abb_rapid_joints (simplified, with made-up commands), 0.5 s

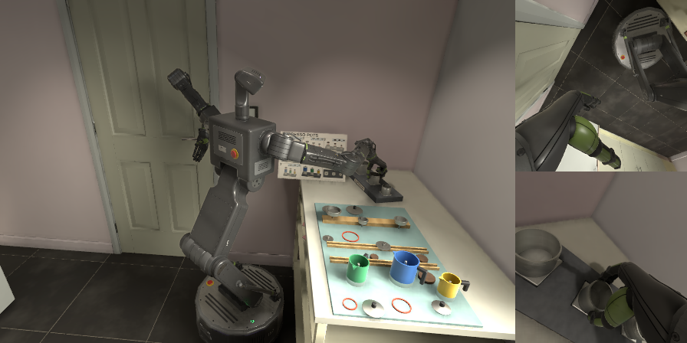R joints 68 37 -64 58 40 -67 55, 673 -377 69, 1 1 -100, 84 -55 0, 53, tips 15 13 125, 24 82 125, 6 81 125, -10 43 56, -22 42 51. L joints 16 133 -61 138 116 -70 31, 26 380 161, -88 -37 -30, -21 -25 94, 96, tips 15 12 123, 21 -106 124, 4 -106 125, -13 -107 122, -28 -104 102. Torso joints 457. Base. Camera -862 -973 785, 65 64 -42, 71 -71 2
T_ROB_R: MoveAbsJ [68.4,37.4,-64.0,57.6,39.8,-67.1,55.2], v10, fine, tool0;
T_ROB_R: g_MoveTo 53.3;
T_ROB_R: Set_thumb [14.8,13.0,124.6];
T_ROB_R: Set_index [23.6,81.7,125.4];
T_ROB_R: Set_middle [6.0,80.8,125.1];
T_ROB_R: Set_ring [-10.0,43.0,55.8];
T_ROB_R: Set_little [-22.0,42.1,50.6];
T_ROB_L: MoveAbsJ [16.4,133.4,-60.7,138.3,115.6,-70.4,31.2], v10, fine, tool0;
T_ROB_L: g_MoveTo 96.0;
T_ROB_L: Set_thumb [15.0,12.0,123.1];
T_ROB_L: Set_index [21.1,-105.7,124.2];
T_ROB_L: Set_middle [4.0,-106.2,125.3];
T_ROB_L: Set_ring [-12.5,-106.9,121.5];
T_ROB_L: Set_little [-28.1,-104.4,102.2];
Set_torso [456.6];
Set_base [0.0,0.0,0.0];

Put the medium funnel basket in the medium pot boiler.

T_ROB_R: g_MoveTo 65.0;
T_ROB_R: Set_thumb [14.8,6.1,124.6];
T_ROB_R: Set_index [23.5,86.3,125.4];
T_ROB_R: Set_middle [6.0,85.8,125.1];
T_ROB_R: Set_ring [-10.0,40.4,63.7];
T_ROB_R: Set_little [-21.1,39.5,57.5];
Set_base [-0.1,0.0,0.0];
